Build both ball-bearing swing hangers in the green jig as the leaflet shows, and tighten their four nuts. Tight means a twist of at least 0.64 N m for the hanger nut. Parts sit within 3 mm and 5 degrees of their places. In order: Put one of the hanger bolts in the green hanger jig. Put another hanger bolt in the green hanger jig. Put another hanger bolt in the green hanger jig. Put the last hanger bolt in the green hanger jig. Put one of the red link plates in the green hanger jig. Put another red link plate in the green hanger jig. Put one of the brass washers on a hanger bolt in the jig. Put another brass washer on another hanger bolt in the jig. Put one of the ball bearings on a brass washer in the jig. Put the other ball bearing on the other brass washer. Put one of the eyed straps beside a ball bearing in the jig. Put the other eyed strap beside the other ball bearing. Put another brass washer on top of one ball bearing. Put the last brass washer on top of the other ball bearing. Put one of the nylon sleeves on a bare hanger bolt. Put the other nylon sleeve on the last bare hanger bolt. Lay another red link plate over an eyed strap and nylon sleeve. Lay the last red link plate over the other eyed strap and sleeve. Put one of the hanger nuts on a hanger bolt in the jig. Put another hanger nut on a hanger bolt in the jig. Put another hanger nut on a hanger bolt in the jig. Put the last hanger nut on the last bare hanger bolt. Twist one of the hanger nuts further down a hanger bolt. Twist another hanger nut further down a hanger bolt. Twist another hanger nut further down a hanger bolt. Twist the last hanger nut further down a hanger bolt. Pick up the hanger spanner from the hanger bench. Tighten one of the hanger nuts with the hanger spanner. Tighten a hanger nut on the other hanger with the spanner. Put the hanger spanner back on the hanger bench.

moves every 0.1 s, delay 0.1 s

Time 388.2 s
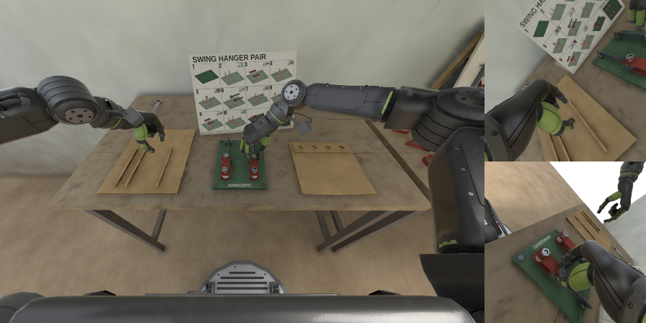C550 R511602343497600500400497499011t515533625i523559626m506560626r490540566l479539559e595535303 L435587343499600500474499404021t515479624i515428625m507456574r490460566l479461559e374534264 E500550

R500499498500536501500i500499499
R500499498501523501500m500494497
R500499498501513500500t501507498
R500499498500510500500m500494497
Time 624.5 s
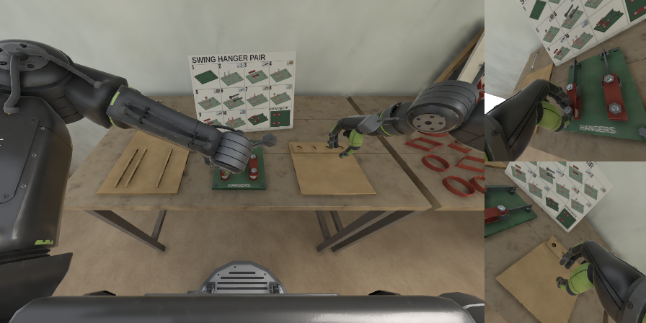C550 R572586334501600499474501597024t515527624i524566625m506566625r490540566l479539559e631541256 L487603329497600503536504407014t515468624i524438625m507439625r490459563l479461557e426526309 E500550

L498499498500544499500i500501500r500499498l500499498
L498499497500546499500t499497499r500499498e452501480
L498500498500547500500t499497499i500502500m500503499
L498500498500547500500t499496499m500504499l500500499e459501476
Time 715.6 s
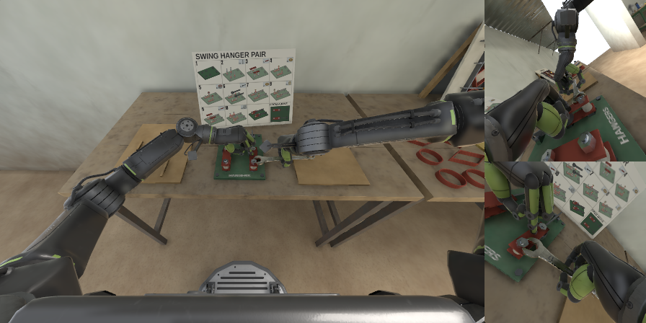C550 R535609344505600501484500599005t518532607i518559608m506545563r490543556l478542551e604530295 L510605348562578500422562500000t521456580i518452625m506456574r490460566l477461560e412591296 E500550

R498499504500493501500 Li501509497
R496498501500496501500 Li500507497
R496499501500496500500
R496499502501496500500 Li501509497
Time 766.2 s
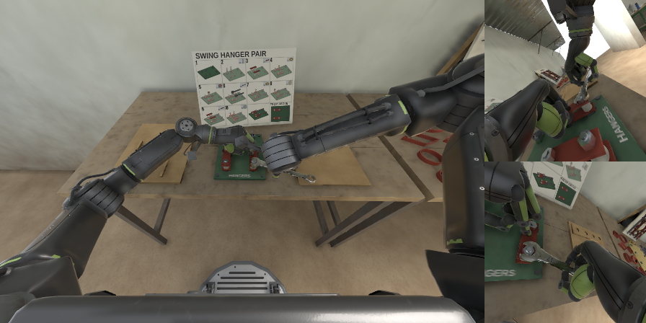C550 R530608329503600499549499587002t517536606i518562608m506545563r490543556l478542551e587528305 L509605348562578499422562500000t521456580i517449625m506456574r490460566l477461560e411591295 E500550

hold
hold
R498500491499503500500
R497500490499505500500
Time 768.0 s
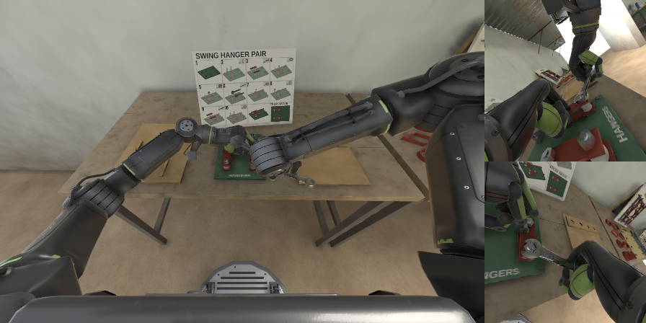C550 R529608325503600498562500579000t518541604i519552606m506546563r490543556l478542551e581529308 L509605348562578499422562500000t521456580i517449625m506456574r490460566l477461560e412591295 E500550

R501499500501496500500t503519487i505480485
R501499500500497500500
Rt503520486i505479484
Ri505479483
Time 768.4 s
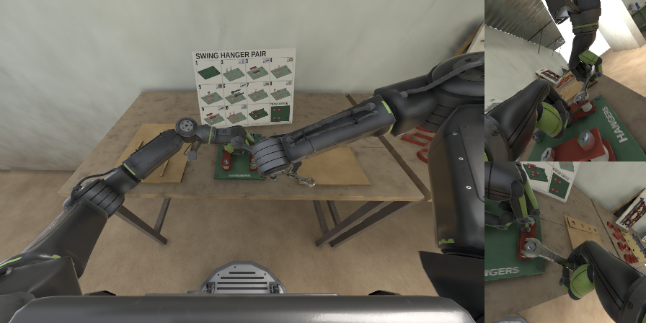C550 R529608326503600498559500581000t518542605i519551608m506545563r490543556l478542551e582529307 L509605348562578499422562500000t521456580i517449625m506456574r490460566l477461560e412591296 E500550

hold
Rt504521484i505478482 L502509499
L502502499
L502495498
Rt504522484 L501489498
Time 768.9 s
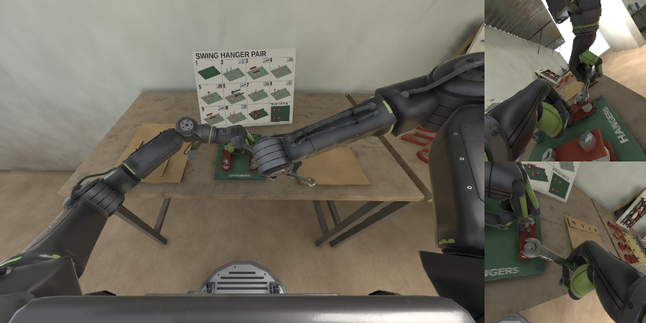C550 R529609325503600498559500581000t518542606i519551608m506545562r490543556l478542551e582529307 L509603348561579499421561500000t521456580i517452625m506456574r490460566l477461560e411590296 E500550

L501485496i499497500
L501489492i500499500
Rt504522483i505478481 L502495487i500499500
L502499485i500499500
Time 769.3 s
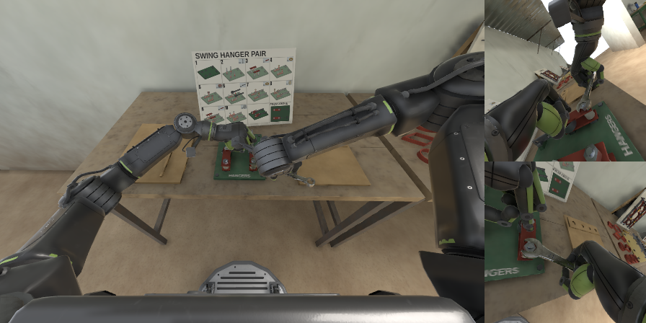C550 R529608325503600498559500581000t518542606i519551608m506545562r490543556l478542551e582529307 L510600344561579499421561500000t521456580i517453624m506456574r490460566l477461560e410589295 E500550

L502499487i500499500
L501499492i500499500
Li500499500
Li500499500
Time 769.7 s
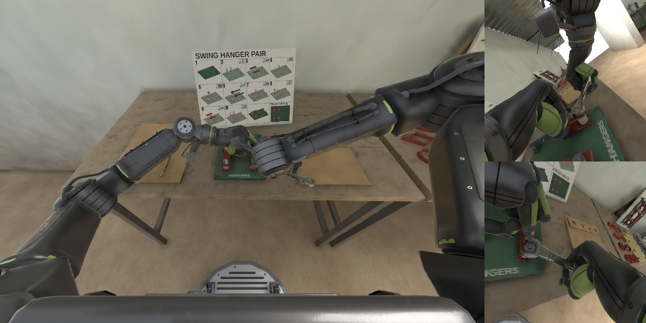C550 R529608325503600498558500581000t518542606i519551608m506545562r490543556l478542551e582529307 L510600342561579499421561500000t521456580i518455624m506456574r490460566l477461560e408589294 E500550

Li500499500
L500499498
Li500499500
L501500500
L503503501
L503505501i500499500
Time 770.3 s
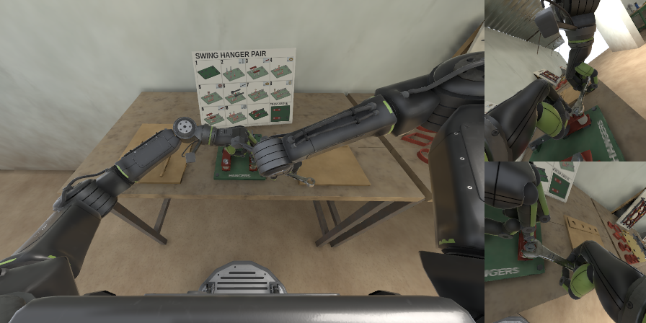C550 R529608325503600498558500581000t518542606i519551608m506545562r490543556l478542551e582529307 L511601342561579499421561500000t521456580i518455624m506456574r490460566l477461560e409590294 E500550

L501506500i499497501
L500506499
L500508499i499498501
R500500499 L501509499i499498501
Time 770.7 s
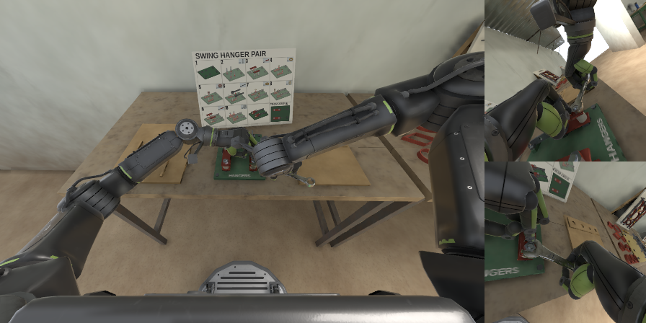C550 R529608326503600498559500581000t518542606i519551608m506545562r490543556l478542551e582529307 L511602342561579499421561500000t521456580i517453624m506456574r490460566l477461560e410591294 E500550

R500503499
R500506500 Li500499500
R499507500
R499505499
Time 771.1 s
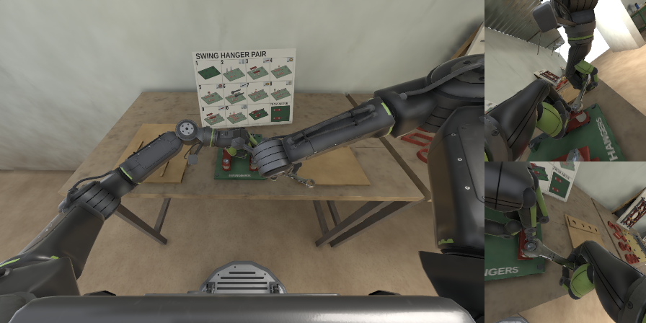C550 R529611326503600498559500581000t518542606i519551608m506545563r490543556l478542551e582531308 L511603343562579499421562500000t521456580i517452624m506456574r490460566l477461560e410591294 E500550

Li499498501
hold
hold
R500502499 L500508500i500499500
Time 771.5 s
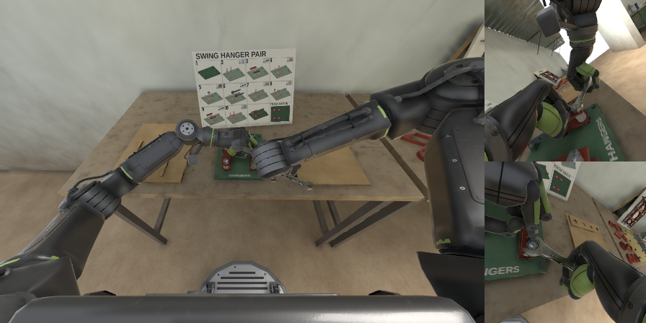C550 R529611326503600498559500581000t518542606i519551608m506545563r490543556l478542551e582531308 L511603343562579499421562500000t521456580i517451625m506456574r490460566l477461560e410591294 E500550

R500504499e497500501
R500504499 L500508499
Li500499500
hold
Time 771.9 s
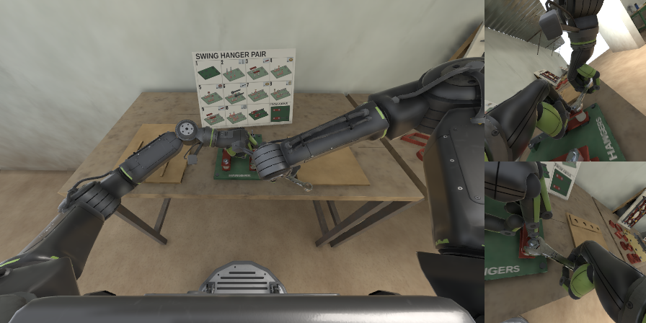C550 R529613326503600498559500581000t518542606i519551608m506545563r490543556l478542551e581531308 L511603343562579499421562500000t521456580i517450625m506456574r490460566l477461560e410591294 E500550

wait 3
Rt504521483i505479481l500500499 Li500501500
Rt503517487i504483485m500501498r500501498l500501498
Rt502512491i503487490m500501497 Li500502499
Rt501507494i502491493r500501498l500501498 L501508500i500504498
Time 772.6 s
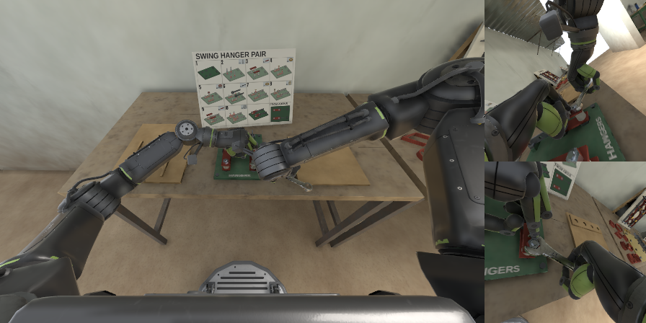C550 R529613326503600498559500581000t518542606i519551608m506546561r490544555l478543550e582531308 L511603343562579499421562500000t521456580i517449626m506456574r490460566l477461560e410591294 E500550

Rt501502497i502496496m500501498r499501498l499501498
Rt500498499i501500499m500500499r499501499l499500500 Li500503499
Rm500498503r500499502l501498503 L498508500i501505498
Rm500498505r500499504l502498504 L497508500i501506498
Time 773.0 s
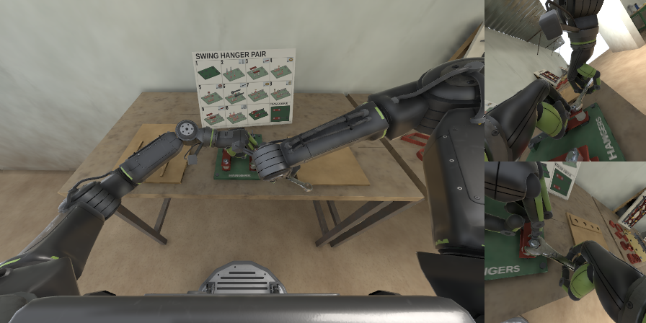C550 R529613326503600498559500581000t518540605i521552607m506546560r490544554l477543549e581531308 L511603343562579499421562500000t521456580i516448626m506456574r490460566l477461560e410591294 E500550

Rm500498506r500498505l502498504 Li501507498
Rt501509495i501491493m500499505r500499504l501499504 L499507500
Rt503517489i504484487m500500502r500499502l500499502 Li501509497
Rt504520485i505480483m500500499r500500499l500500499 Li501509497
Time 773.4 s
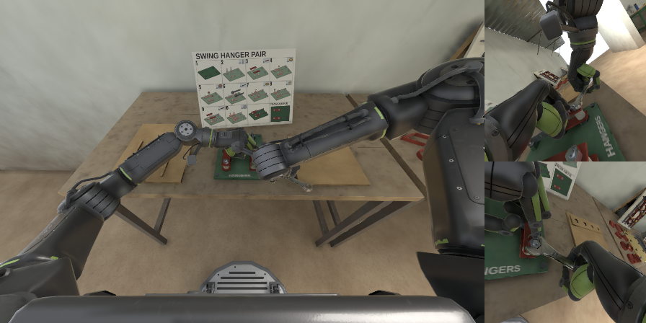C550 R529613326503600498558500581000t517541604i519551606m507544566r490542559l479541554e581531308 L510603342562578499422562500000t521456580i516446626m506456574r490460566l477461560e409591294 E500550

Rt503516489i505484488m500500497r500501497
R500498498t503517488i504483487m500500497 Li501510497
R500496498t504520485i505480484r500501498l500501498 Li502511497
R500495498m500501498r500501498
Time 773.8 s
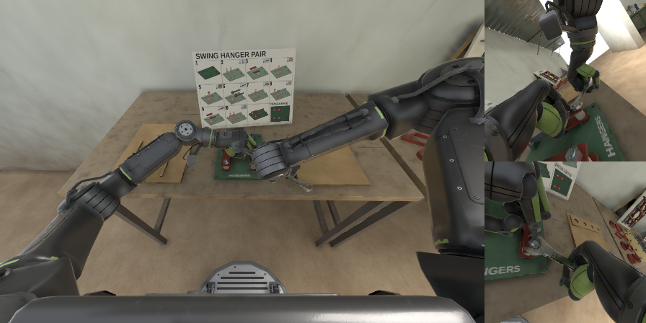C550 R529612326503600498558500581000t517541604i519551607m507545563r490543556l478541551e581531308 L510603342562578499422562500000t521456580i517448626m506456574r490460566l477461560e409591294 E500550

R501495499t504520486m500501499 Li502512496
R501497499t503515490i504486489m500500502r500499501l500499501 Li502513495
Rt501502498i501499497m500498507r500498507l501499503 Li502514495
Rt500493502i499509501m500498510r500498506l501498508
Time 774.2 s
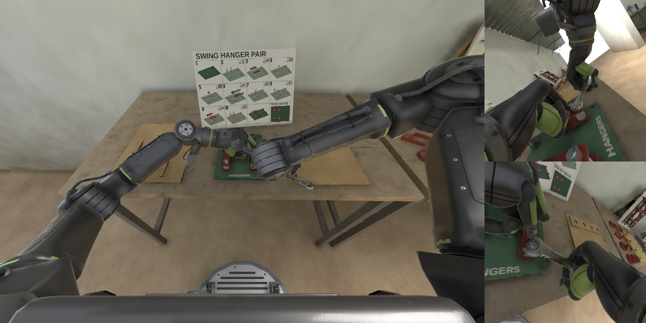C550 R529611326503600498558500581000t517541604i519551607m507544564r490542558l478541552e582530308 L510603342562578499422562500000t521456580i517450625m506456574r490460566l477461560e409591294 E500550

Rt500492502i499510501m500499507r500498508l501499505 Li502513495
Ri498509501m500500505r500499505 Li502513495
Ri499505499m499500505r500499503l500500502 Li503514495
Rm499501505r500500502
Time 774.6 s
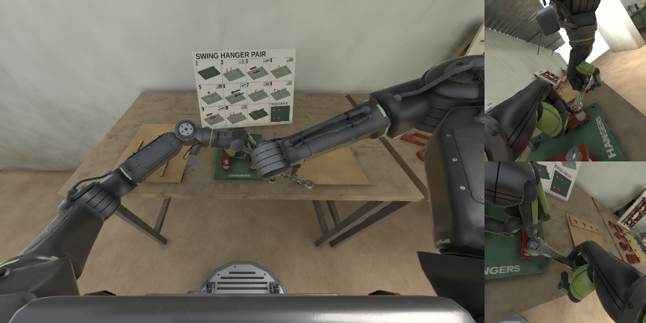C550 R529611326503600498558500581004t517534606i518562609m506543571r490540565l479540557e581530308 L511603343562578499422562500000t521456580i518451625m506456574r490460566l477461560e409591294 E500550

Rm499501506r500500501 Li502514494
Rm500502505l500500501
Ri500498498 L498509494
Ri500496498 Li499514494
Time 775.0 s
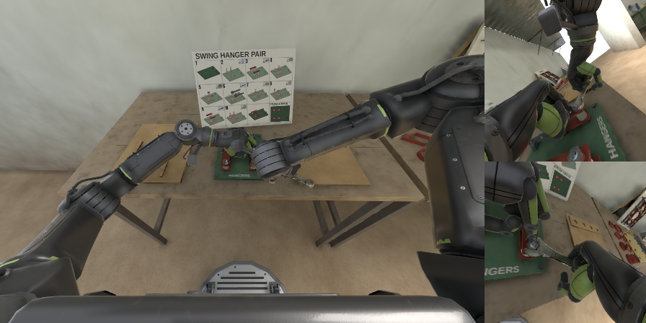C550 R529611326503600498558500581006t517533606i518565609m506543575r490540566l478540559e581530308 L510603343562578500422562500000t521456580i519451625m506456574r490460566l477461560e409591294 E500550

Ri500495497
Ri500494497
Ri501494497
Ri501493497
R500498499i501493496
R500497499t500494500i500501496
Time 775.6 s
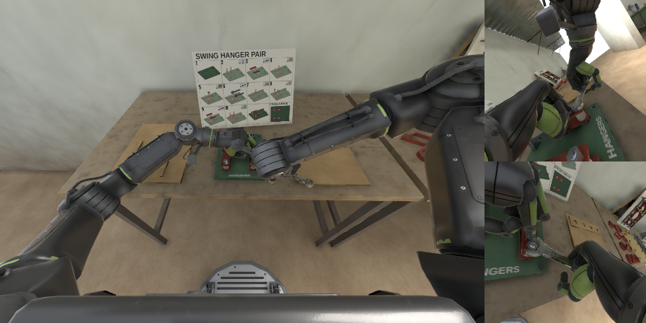C550 R529611326503600498558500581004t517533606i518563609m506543575r490540566l478540559e581530308 L511603343562578499422562500000t521456580i518452625m506456574r490460566l477461560e409591294 E500550

Rt500488501i499506496m500501503
Ri499508496
Ri499507496
Rt499498499m500500502
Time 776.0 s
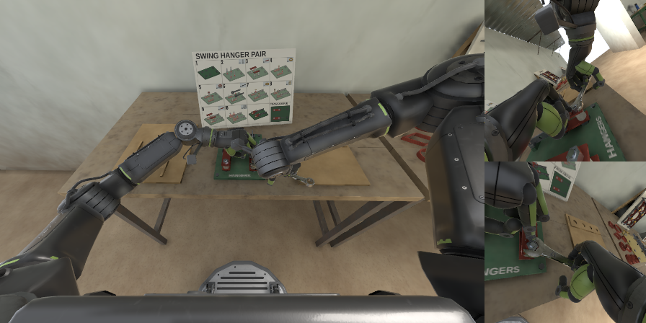C550 R529610326503600498558500581020t517523607i517571607m506544575r490540566l478540559e582530308 L511603343562578499422562500000t521456580i518452625m506456574r490460566l477461560e409591294 E500550

hold
Rm500500501 Li501512495
R501499501501497500500i499498499
R503499504500493500500i499497500m500501500
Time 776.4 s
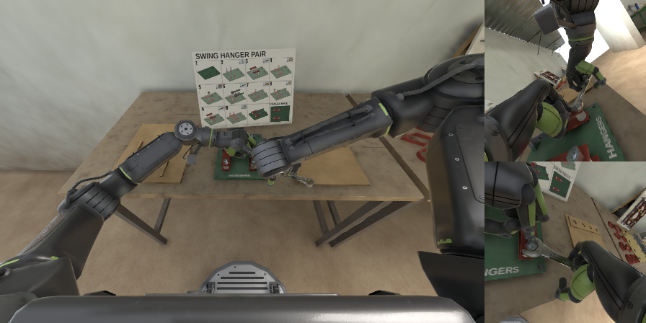C550 R529610326503600498558500581022t516522606i517574605m506544576r490540566l478540559e582530308 L510603343562578499422562500000t521456580i518453624m506456574r490460566l477461560e409591294 E500550

R504498505500491501500m500500499
R503498505500491501500i499498502
R502499503501494500500i500499502
R500499501m500500499 Li501511495
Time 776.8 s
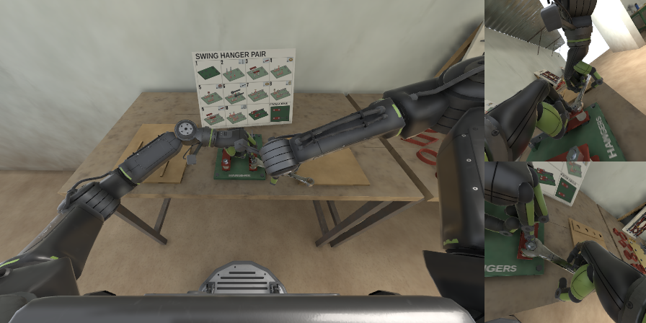C550 R530610328503600499547500588020t516522606i517571607m506544575r490540566l478540559e586529306 L510603343562578499422562500000t521456580i518453624m506456574r490460566l477461560e409591294 E500550

hold
hold
hold
hold
L498509499
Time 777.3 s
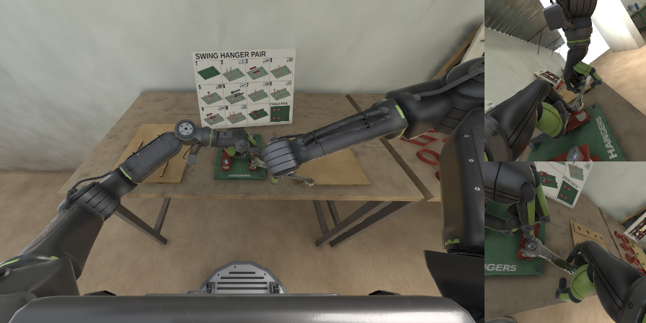C550 R530610329503600499547499588020t516522606i517571607m506544574r490540566l478540559e587529306 L510603343562578499422562500000t521456580i518454624m506456574r490460566l477461560e409591294 E500550

R499499500
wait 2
R499500499 Li500509496
hold
R499498500t501505500i500495500 Li501508496
R499496502 Li501509496
R500496502 Li501510495
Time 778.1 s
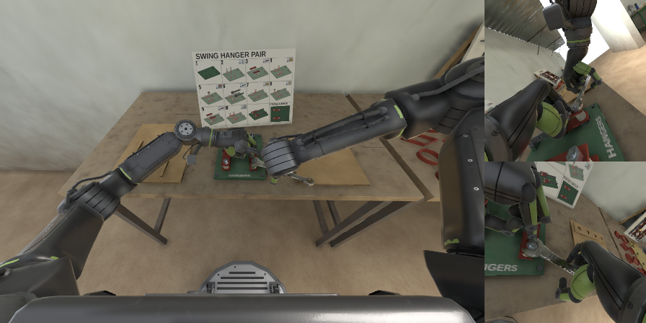C550 R530609329503600499547499588015t517525606i517568608m506544574r490540566l478540559e586529306 L510603343562578499422562500000t521456580i517451625m506456574r490460566l477461560e409591294 E500550

Ri501495500 Li500508496
R500499500t500501500
R500499500t500497500i501495500 Li499507497
Ri500495500 Li501512496
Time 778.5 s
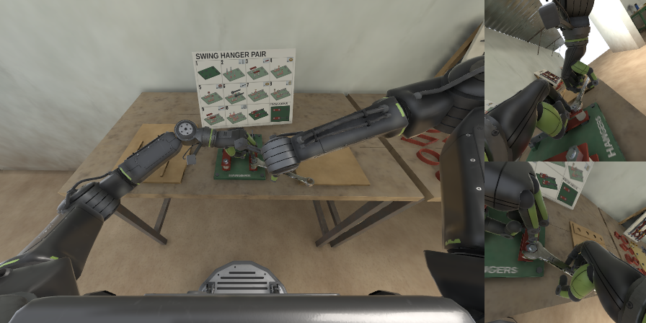C550 R530609329503600499547499588012t517527606i518563608m506544574r490540566l478540559e587529306 L510603343562578499422562500000t521456580i517450625m506456574r490460566l477461560e409591294 E500550

Rt500502499i500498499
Rt501511496i501492495m500500497r500500498l501500499 Li502513495
Rt502520492i503485490r500500497l501500497
Rt502522490i504481488m500500497
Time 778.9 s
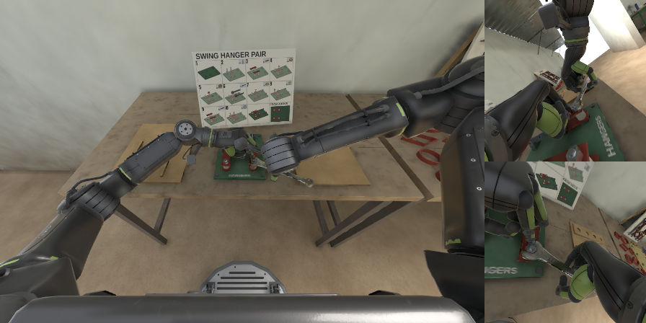C550 R530609329503600499547499588006t517531604i518560606m506544573r490540565l479540559e587529306 L510603343562578499422562500000t521456580i517452625m506456574r490460566l477461560e409591294 E500550

Rt502518492m500500497r500500497
Rt502520490i501480488m500500497r500500497l500500498
Rm500500497l500500498
Rm500500497r500500497l500501498
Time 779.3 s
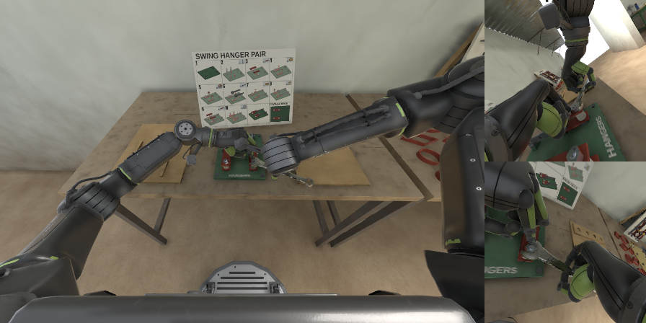C550 R530609329503600499547499588003t517534605i519560606m506544569r490540562l479540555e587529306 L510603343562578499422562500000t521456580i517452625m506456574r490460566l477461560e409591294 E500550

Rt503519489m500500497r500500497l501501498
hold
Ri504479486m500500497r500501497l500501498
hold
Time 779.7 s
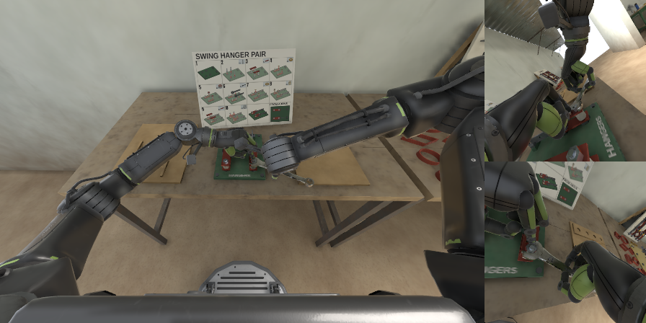C550 R530609329503600499547499588002t517534605i519560607m506544565r491540558l479541553e587529306 L510603343562578499422562500000t521456580i517452625m506456574r490460566l477461560e409591294 E500550

L499504499e498497501
Rm500501498r499501499l500501499 L499497499e497493503
L499493502
L498493507i502508496
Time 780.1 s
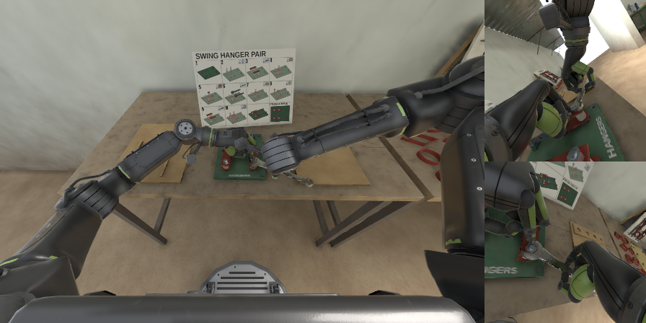C550 R530609329503600499547500588002t517535605i518560607m506544563r490541557l478542551e587529305 L510602343561579499421561500000t521456580i518458622m506456574r490460566l477461560e408589295 E500550

Rt503517490i504480486r500502499 L498496510i501506497
Rt503514492i504482489m500500501 L499500511i499498501
Rt502511494i503485491r500501500l500499500 L500505508i498492504
Rt501508496i502488493m500500502r500500501l500499501 L500509504i498493503
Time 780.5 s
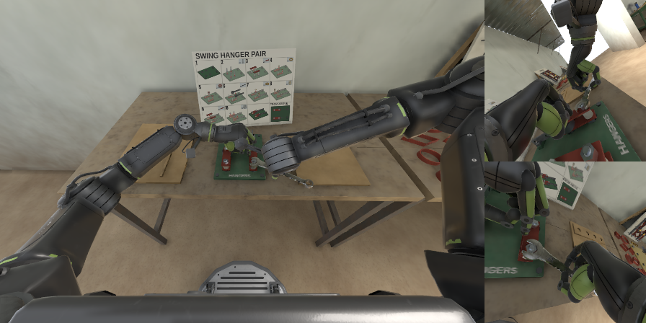C550 R530609329503600499547500588003t518534605i518560607m506545563r490543556l478542551e587529305 L510602347561579499421561500000t521456580i518458622m506456574r490460566l477461560e411589296 E500550

Rt501505497i502490494m500499503r500499502l501499502 L500511500i499495502
Rt501502498i501493496m500499503r500499503l501499502 L499512499
Rt501500499i501495497m500499503r500499503l501499503 L499510499i500498501
Rt501499500i501496498m500500503r500499503 L501510499i500499500
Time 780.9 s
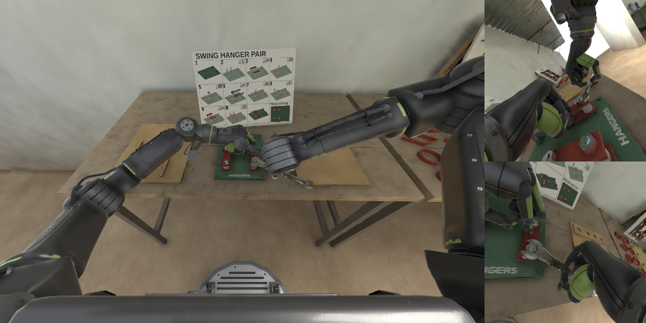C550 R530609329503600499547499588003t518534606i518560608m506544566r490541559l479541553e587529306 L509605348562579499421562500000t521456580i517452625m506456574r490460566l477461560e412591296 E500550

Rt500499500m500500503r500499503l500499502 L502509499
Rm500500503l500499502
Rr500500502
R499499498500504500500
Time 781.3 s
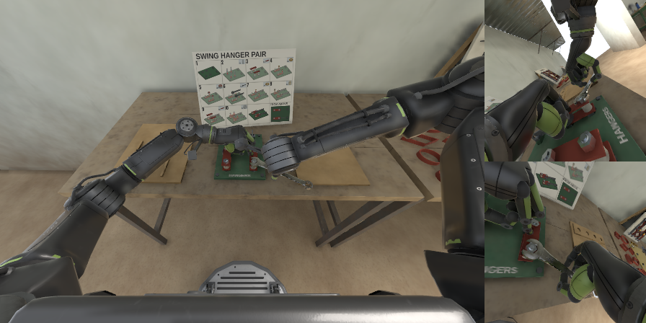C550 R530609329503600499547499588005t518532606i518560608m506544569r490540562l478539556e587529306 L509605348562579499421562500000t521456580i517452624m506456574r490460566l477461560e412591296 E500550

R497499494500510500500 Li500499500
R495499491500513500500e482498506
R494499489499514500500t501502499i501494497m500500501
R494500490499512500500t500503499i501493497
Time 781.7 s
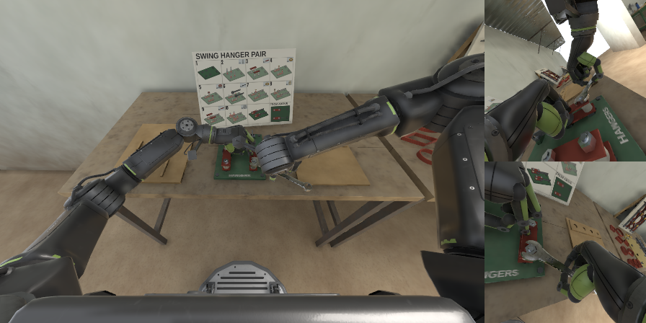C550 R529608327503600499559499580006t518532606i518563609m506544570r490541563l478539556e581529308 L509604348562579499421562500000t521456580i518452624m506456574r490460566l477461560e412591296 E500550

Rt500503499 Li499498501
R498501493i501489496m500500499
Rm500500499
Ri501489496
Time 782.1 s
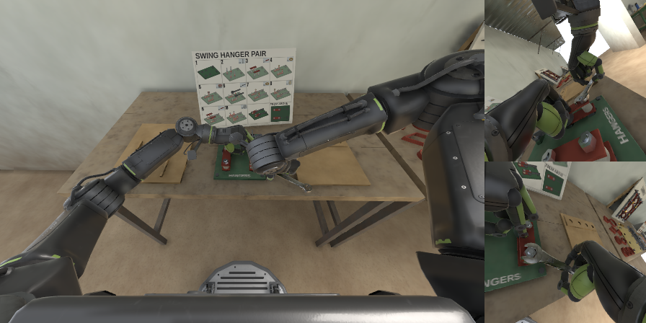C550 R528608326502600499566499575004t518535605i518566610m506544570r490541563l478539556e579529308 L509604348562579499421562500000t521456580i517451625m506456574r490460566l477461560e412591295 E500550

Rt500499500
Rm500500501
hold
R497501491499504500500
R494501488499510500500 Li499500500
R494501488499508499500
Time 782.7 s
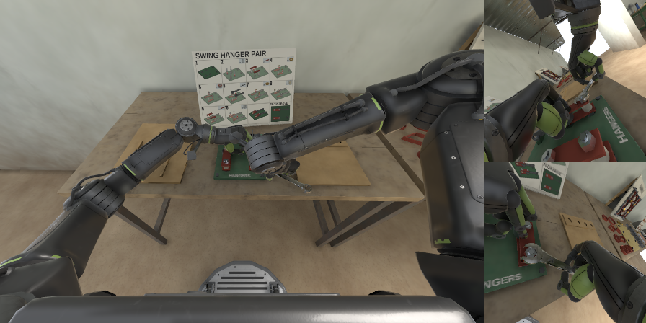C550 R527608325502600499571499570006t518535605i517569611m506544571r490541563l478539556e577529309 L509604348562579499421562500000t521456580i517451625m506456574r490460566l477461560e412591295 E500550

R497502490499503499500
Li500501499
hold
Li500502499
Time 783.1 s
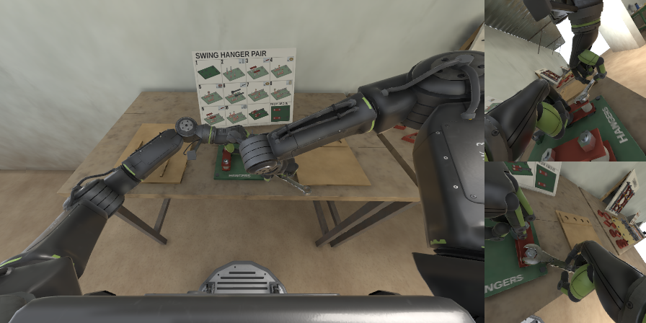C550 R527608325503600499573498568007t518535605i517569612m506544571r490541563l478539556e576529309 L509604347562578499422562500000t521456580i517450625m506456574r490460566l477461560e412591295 E500550

hold
Li500503499
Li500504499
R497502491499502500500
R494502488499507500500
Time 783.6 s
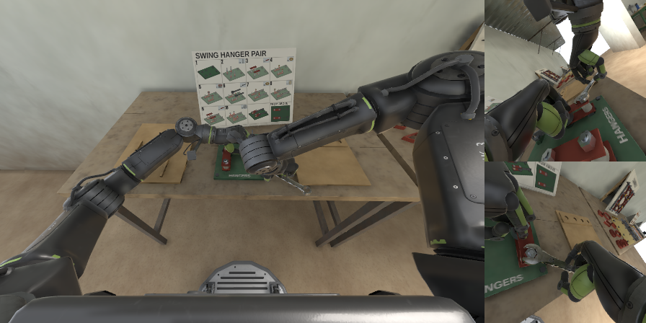C550 R526608324503600499574498567007t518535605i517570612m506544571r490541563l478539556e576530309 L509604347562578499422562500000t521456580i517450625m506456574r490460566l477461560e412591295 E500550

R493502487499510501500
R495502488 Li500504499
R497502489498502500500
hold
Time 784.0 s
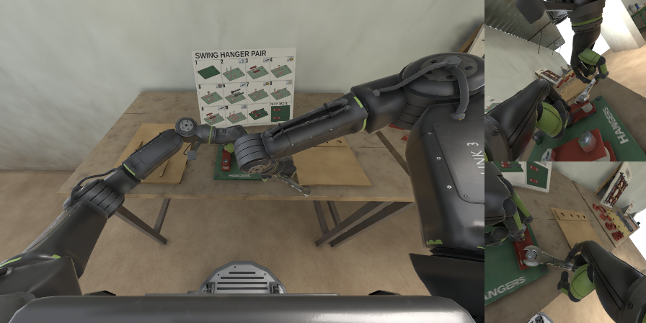C550 R525608323503600499580498560009t518535605i518573612m506544571r490541563l478539556e573530310 L509604347562578499422562500000t521456580i517452625m506456574r490460566l477461560e411591295 E500550

Li500504499
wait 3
Ri501481493
hold
Li501505498
hold
hold
Li500504499
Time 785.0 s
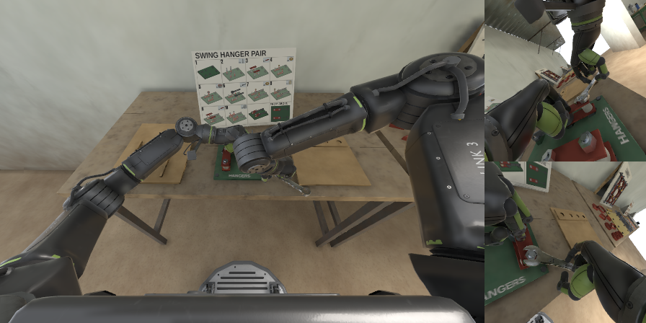C550 R525608323503600499580498560009t518534605i518573613m506544571r490541563l478539556e573530310 L509604347562578499422562500000t521456580i517451625m506456574r490460566l477461560e411591294 E500550

hold
hold
Li501506498
hold
hold
Li501506498
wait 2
Li501506498
hold
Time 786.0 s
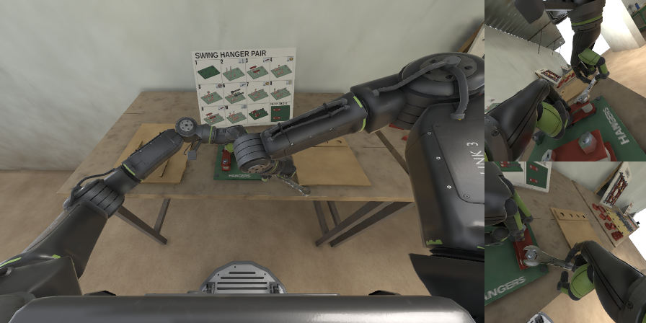C550 R525608323503600499580498560009t518534605i518573613m506544571r490541563l478539556e573530310 L509604347562578499422562500000t521456580i517452625m506456574r490460566l477461560e411591295 E500550

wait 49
R495503488498504500500e488495501
R493503486498508500500e482491501
R493503486498506500500e486495501
R495503487e492499501
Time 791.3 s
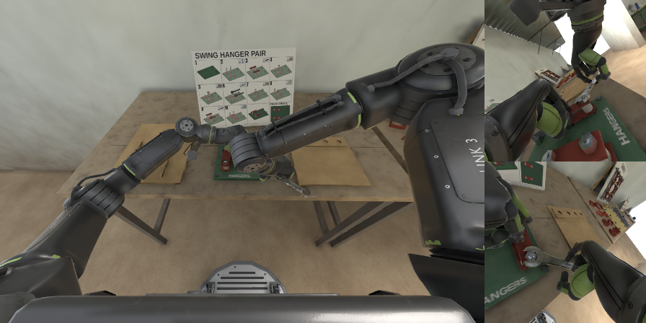C550 R524608323503600500584498555010t518534605i518576613m506544571r490541563l478539556e569527309 L510604347562578499422562500000t521456580i517452624m506456574r490460566l477461560e411591294 E500550

Re496503502
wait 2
Li501505498
Li501504498
hold
